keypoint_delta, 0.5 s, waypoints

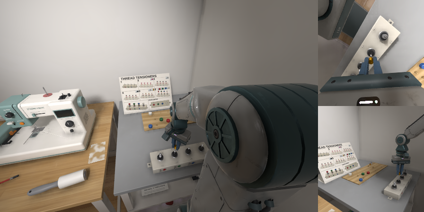R 85 515 385, 0 100 0, -80 0 60, 13. Base. Camera 633, 0 57 82, 100 0 0

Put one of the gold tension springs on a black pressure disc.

R499504499489500507509500492 B500500500
